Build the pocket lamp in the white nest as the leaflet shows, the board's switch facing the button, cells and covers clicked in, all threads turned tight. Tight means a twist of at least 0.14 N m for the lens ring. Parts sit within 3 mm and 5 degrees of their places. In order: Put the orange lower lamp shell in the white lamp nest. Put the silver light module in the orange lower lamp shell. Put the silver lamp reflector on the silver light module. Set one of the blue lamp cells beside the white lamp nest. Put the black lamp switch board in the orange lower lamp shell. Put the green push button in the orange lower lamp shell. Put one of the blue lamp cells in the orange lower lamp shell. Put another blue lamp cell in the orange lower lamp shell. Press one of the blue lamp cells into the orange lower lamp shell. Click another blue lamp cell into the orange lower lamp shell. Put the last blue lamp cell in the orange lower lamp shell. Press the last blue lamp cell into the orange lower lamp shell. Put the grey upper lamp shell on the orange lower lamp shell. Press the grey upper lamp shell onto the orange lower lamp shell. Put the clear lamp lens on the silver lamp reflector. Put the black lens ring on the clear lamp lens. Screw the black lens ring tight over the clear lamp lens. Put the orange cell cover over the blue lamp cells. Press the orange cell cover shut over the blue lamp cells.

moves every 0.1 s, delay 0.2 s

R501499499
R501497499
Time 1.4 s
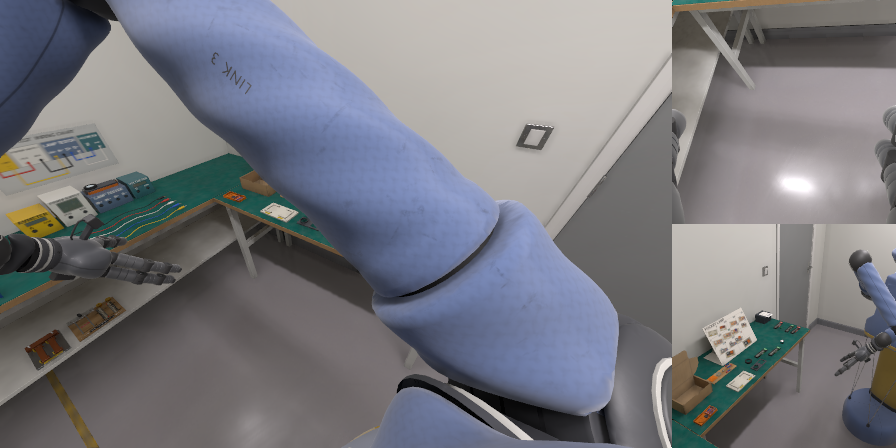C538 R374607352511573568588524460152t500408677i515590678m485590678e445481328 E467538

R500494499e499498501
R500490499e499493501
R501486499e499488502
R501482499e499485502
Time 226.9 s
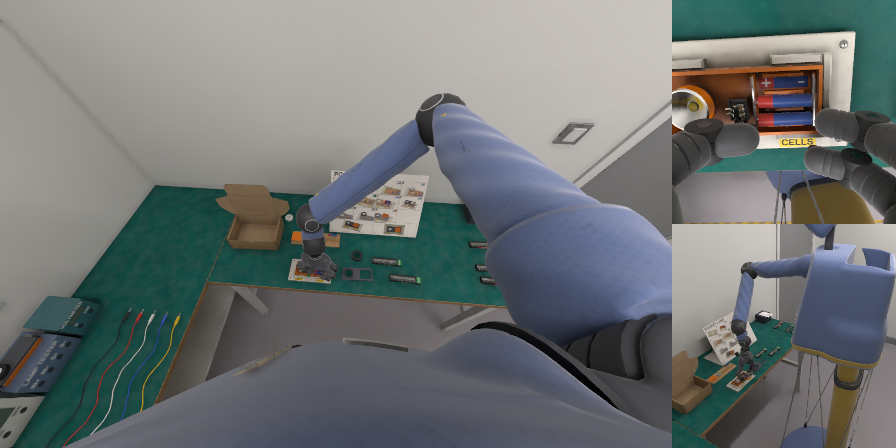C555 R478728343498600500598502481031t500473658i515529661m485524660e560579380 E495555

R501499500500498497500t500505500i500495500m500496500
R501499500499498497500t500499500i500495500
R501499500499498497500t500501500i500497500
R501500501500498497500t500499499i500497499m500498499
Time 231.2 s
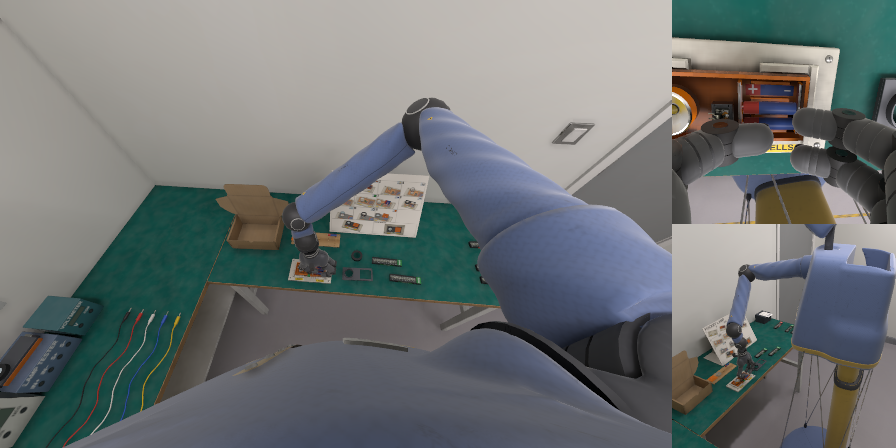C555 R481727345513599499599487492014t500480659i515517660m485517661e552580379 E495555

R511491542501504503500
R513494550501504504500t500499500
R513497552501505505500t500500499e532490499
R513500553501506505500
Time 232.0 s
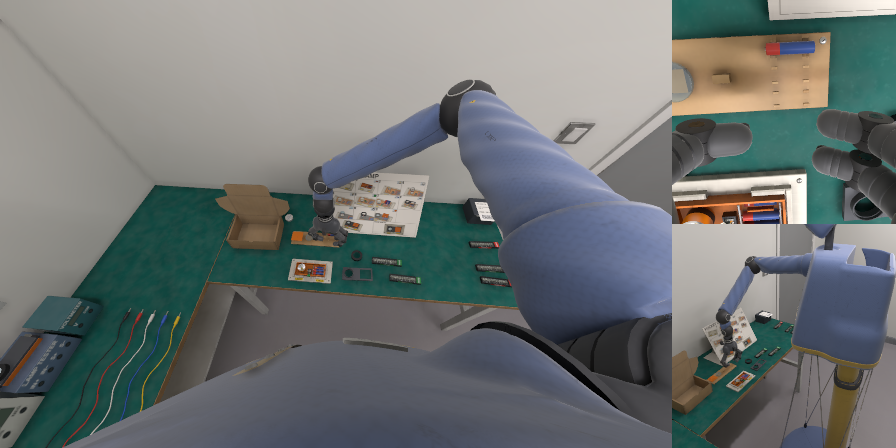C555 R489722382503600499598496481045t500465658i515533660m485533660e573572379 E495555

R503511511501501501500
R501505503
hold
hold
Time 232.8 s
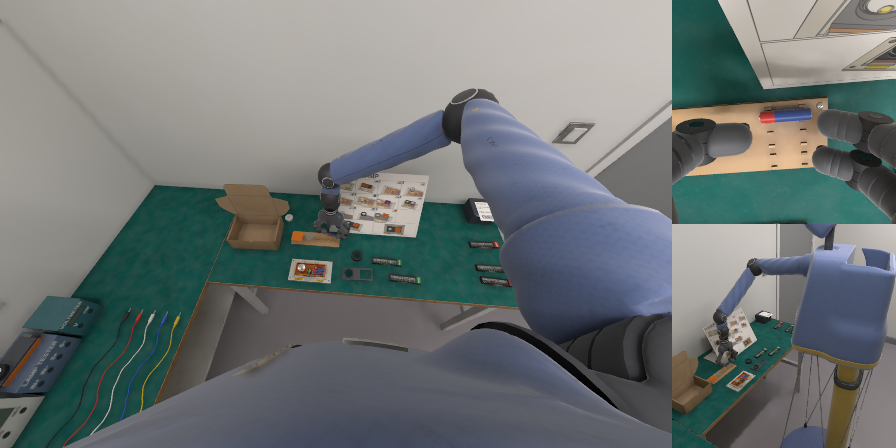C555 R492728393500600500598500478045t500465658i515533660m485533660e576576378 E495555

R499507498
R499504498
R499502498
hold
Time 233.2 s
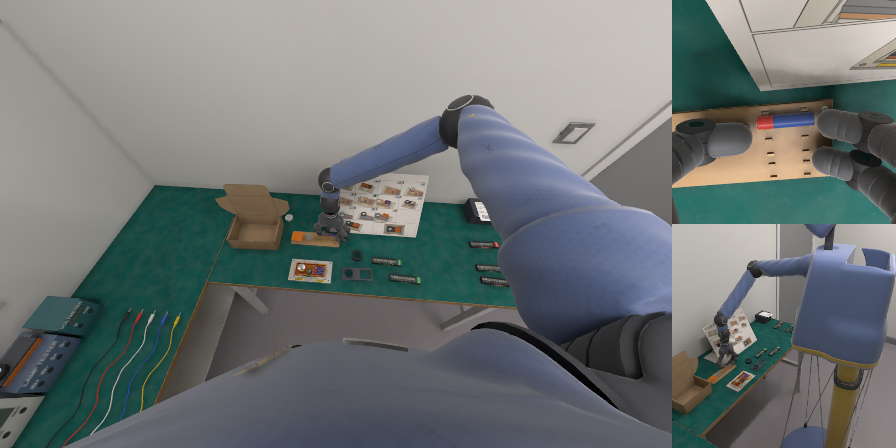C555 R492733392500600501597500477045t500465658i515533660m485533660e575579378 E495555

hold
Rt500507500i500495500m500495500
hold
Ri500495500m500495500
Rt500499500i500500499m500500499
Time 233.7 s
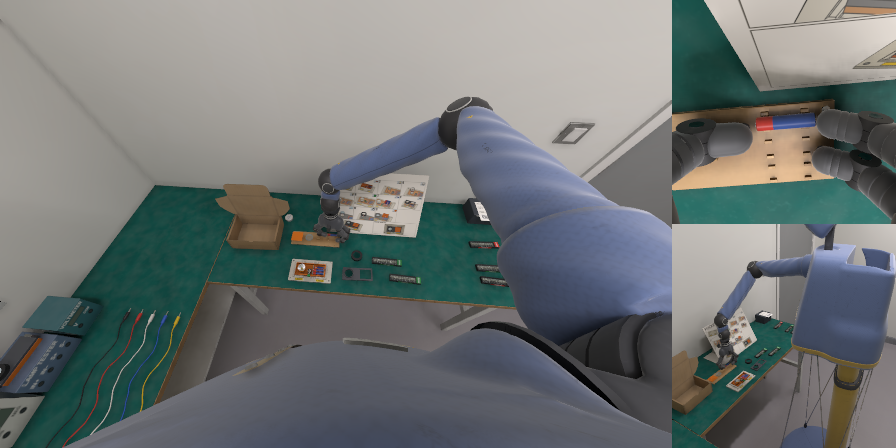C555 R492734392500600501597500477043t500467658i515532660m485532660e575580378 E495555

Rt500501499i500498499m500499499
hold
Rt500503499i500497500m500498500
Ri500497499
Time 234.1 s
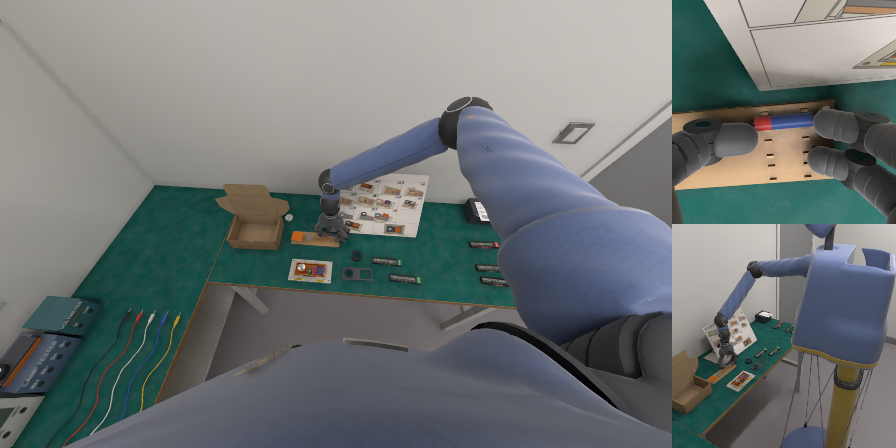C555 R492734392500600501597500477037t500470659i515530660m485529660e575580378 E495555

hold
Rm500498499
hold
R499494499i500497499
R498485497
R496478489
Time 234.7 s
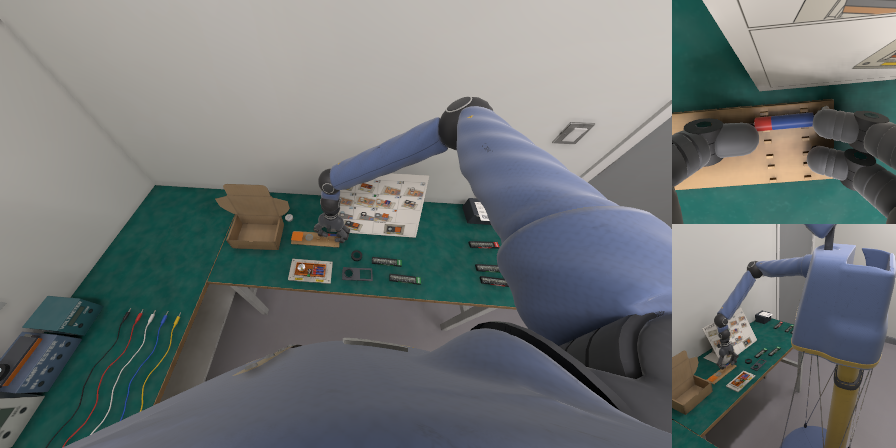C555 R492734392500600501597500477036t500470658i515530660m485529660e575580378 E495555

R493474477500500501500e504484502
R489476465e505489501
R485482456500500502500e501498500
R483491450e496505500
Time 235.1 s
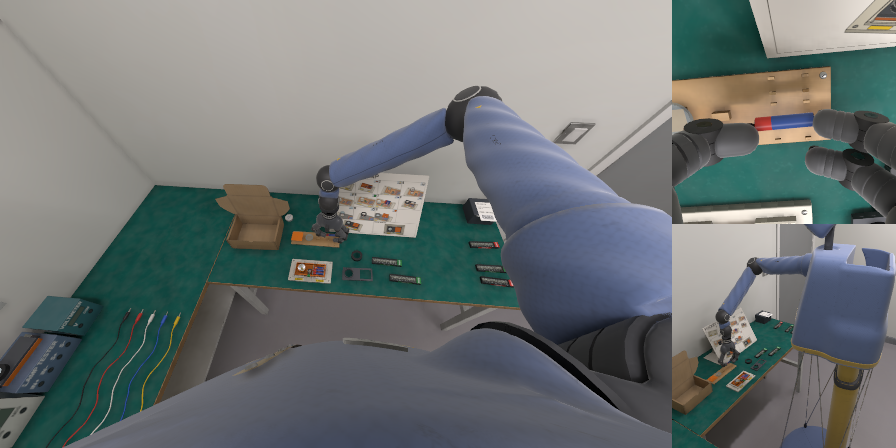C555 R490724385499600501597501477036t500470659i515530660m485527659e577574378 E495555

R482497449499500502500e492508500
R483502451e491514499
R486505458500500501500e490515499
R489508467
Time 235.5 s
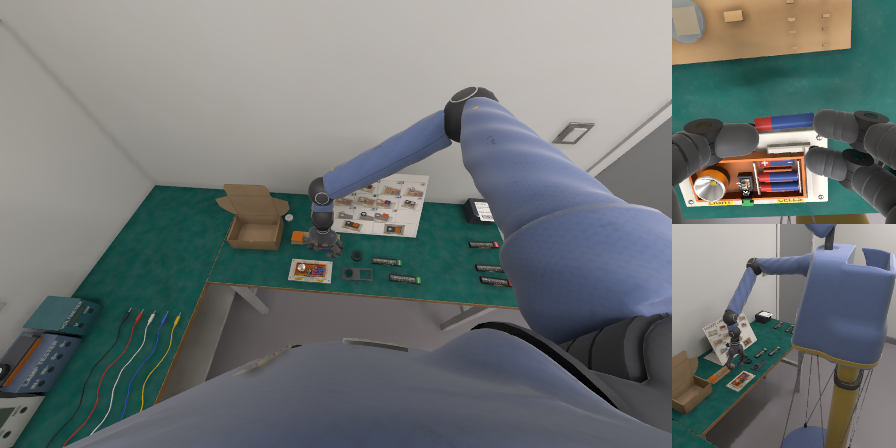C555 R483721364496600501597504477036t500470659i515530660m485527659e575575379 E495555

R492510476
R495508485499500501500
R498503494
hold
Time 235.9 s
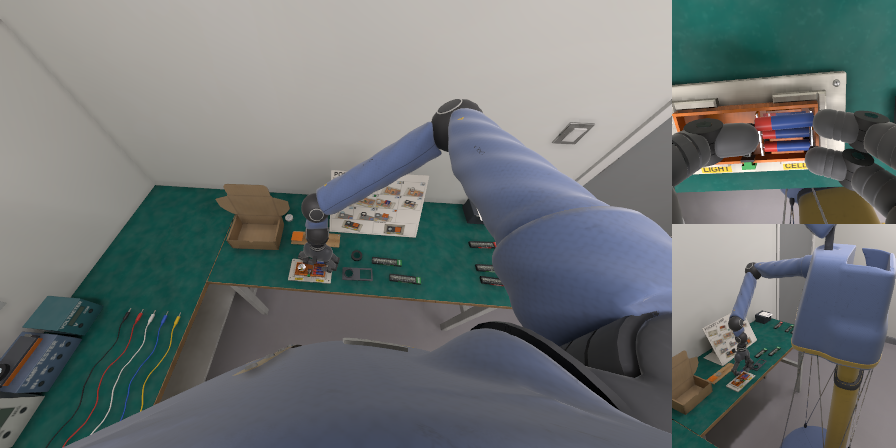C555 R479725352495600501597505477036t500470659i515530660m485527659e570581378 E495555

hold
R498499498500500499500
R498500497
R498503497
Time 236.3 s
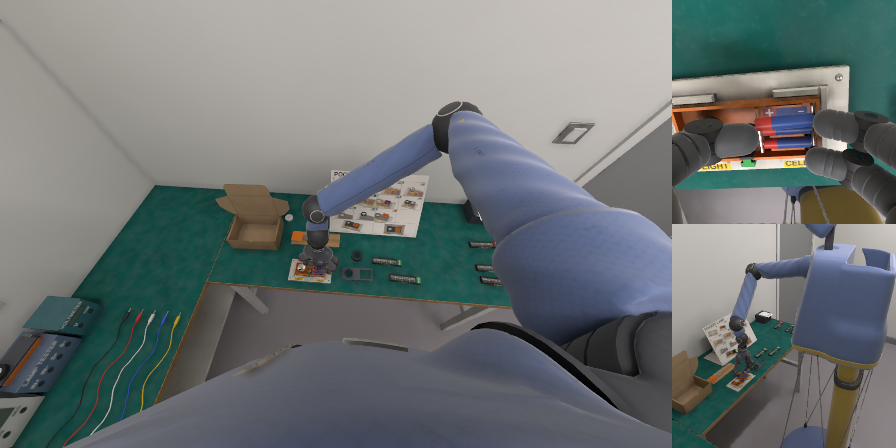C555 R478726350494600501597506477036t500470659i515530660m485527659e571582378 E495555

R499505498
R499506499
R499505499
R499503499
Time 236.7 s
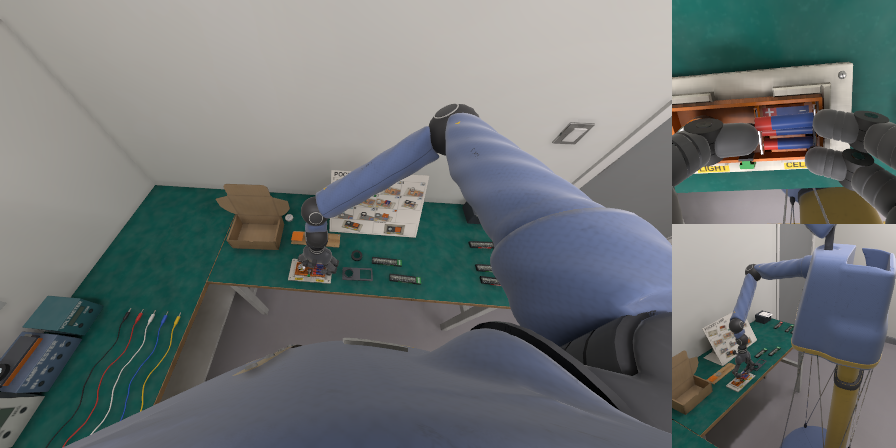C555 R478728350495600501597505477036t500470659i515530660m485527659e570584378 E495555

R499502499t500502499m500499500
Rt500501500i500499500
R500500499t500499500i500501500m500501500
Rt500497500i500502500m500503500
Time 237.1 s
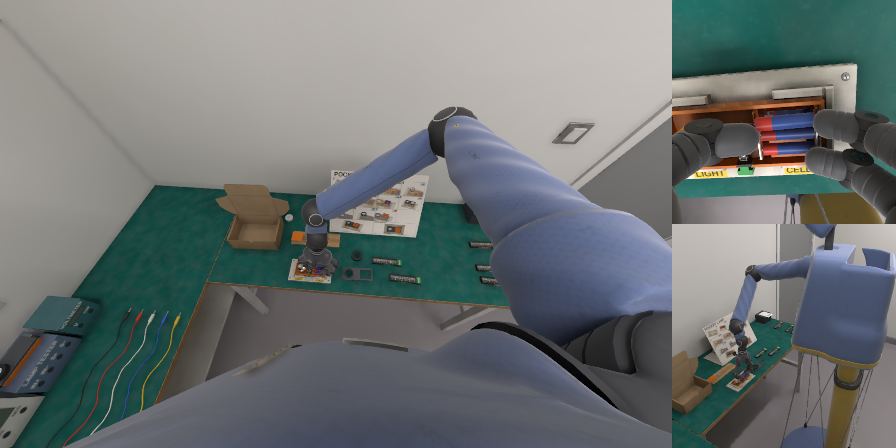C555 R478729350495600501597505477035t500470658i515530660m485527659e569585377 E495555

Rt500497500i500503500m500504500
Rt500497500i500503500
hold
Rt500498500i500503501
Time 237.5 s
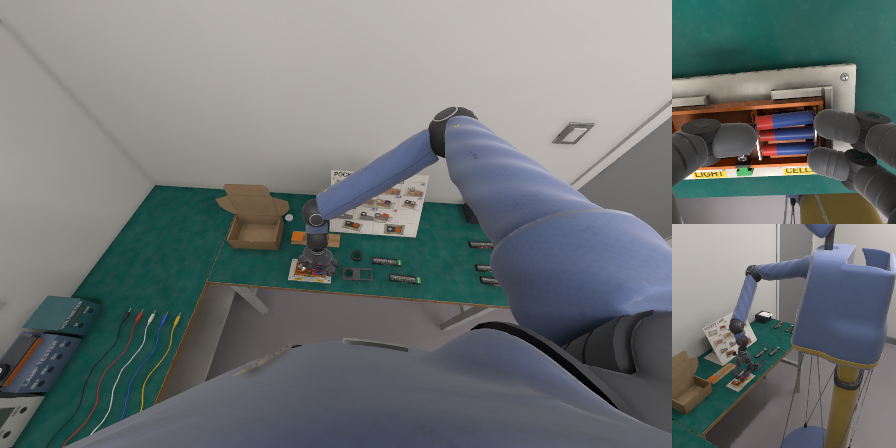C555 R478730350495600501597505477039t500468658i515531659m485530659e569585377 E495555

Ri500503501
Rt500498501
Rt500498501
Rt500498501
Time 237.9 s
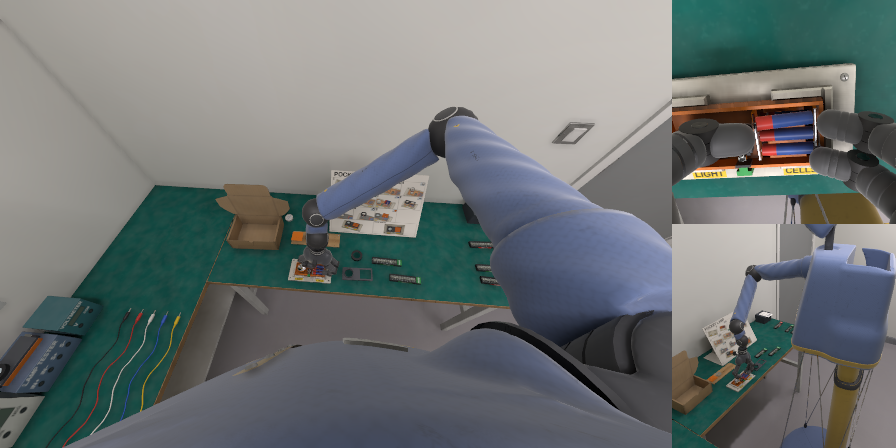C555 R478729350495600501597505477042t500468658i515533659m485530659e570585377 E495555

Rt500498501i500502501
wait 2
R499496499
R499492499t500504500i500498501m500497501
R500493500500499498500t500513500i500488500m500489501
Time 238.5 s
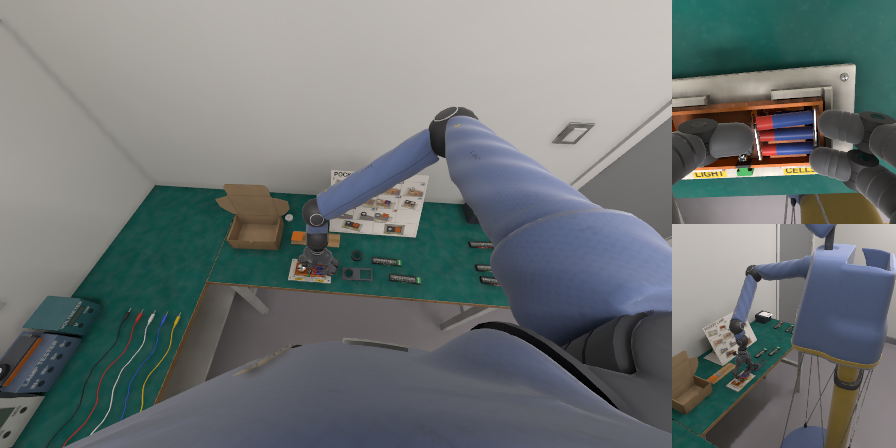C555 R478729350495600501597505477043t500467659i515533660m485530659e570585377 E495555

R500496500500497496500t500513500m500489501
R500499500500497496500t500510500i500488500m500488500
R501500500500497496500t500507500m500495500
R501500500500497496500i500495500m500496500
